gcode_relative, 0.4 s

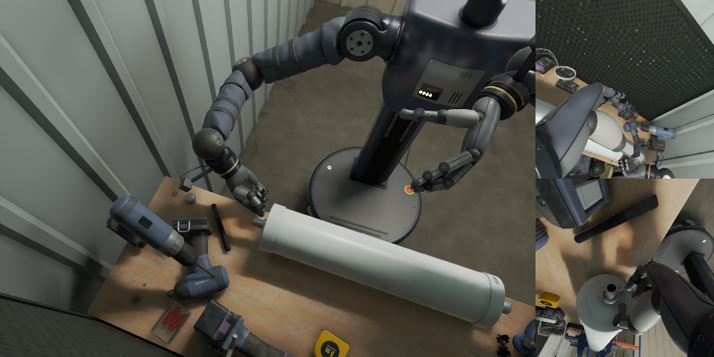R 510 -327 60, 40 91 -13, -16 -7 -99, 14, tips 18 27 107, 17 67 108, 7 44 74, -10 40 65, -21 38 59. L 456 -98 405, 30 -91 -30, -92 -35 15, 96, tips 15 12 123, 21 -106 124, 4 -106 125, -13 -107 122, -28 -104 102. Camera 815 -226 881, -44 -14 -89, -31 95 1

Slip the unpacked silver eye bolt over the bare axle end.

T1 G91 G1 X-30.7 Y-19.7 Z38.9 A-6.2 B0.4 C0.3 S13.7
